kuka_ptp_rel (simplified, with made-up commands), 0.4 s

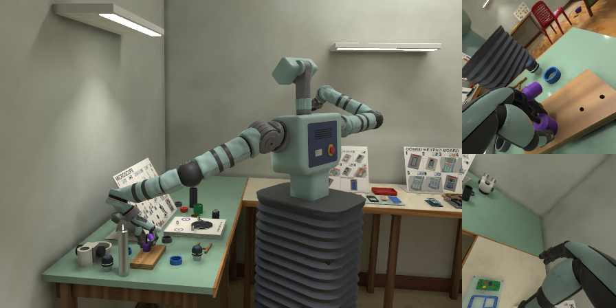R joints -49 82 80 119 128 -93 37, 303 -476 425, 0 0 -100, 100 6 0, 81, tips 13 -10 103, 18 89 104, 3 90 105. L joints 29 64 -30 40 139 -131 -112, 311 577 42, 0 1 -100, 65 76 0, 19, tips 13 -25 104, 20 -56 105, 5 -56 105. Torso joints 278. Base. Camera -828 1377 631, 66 -73 -17, -74 -67 2

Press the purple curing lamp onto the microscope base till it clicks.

R: PTP_REL {A1 -0.01, A2 -0.06, A3 0.09, A4 0.04, A5 0.06, A6 -0.07, A7 0.02}
L: PTP_REL {A1 -1.60, A2 3.62, A3 0.20, A4 5.75, A5 4.56, A6 -1.85, A7 4.43}
L: GRIP(3.9)
L: SET_thumb({thumb_x 0.8, thumb_y -2.3, thumb_z -1.0})
L: SET_index({index_x -0.2, index_y 1.1, index_z 0.0})
L: SET_middle({middle_x -0.8, middle_y 1.0, middle_z -0.2})
